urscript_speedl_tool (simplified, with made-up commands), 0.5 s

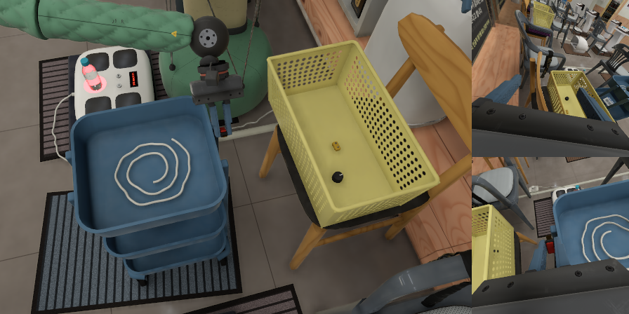R -12 744 470, 15 73 -67, -96 -4 -26, 16. L 593 579 696, -10 43 -90, -99 -9 7, 110. Camera 1471, 2 88 47, 100 -2 0

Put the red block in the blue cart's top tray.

right: speedl(in_tool([0.048, 0.219, 0.062, 0.03, -0.11, 0.01]), a=5)
right: rq_move(232)
left: speedl(in_tool([0.000, 0.001, 0.000, 0.00, 0.00, 0.00]), a=5)
left: rq_move(0)
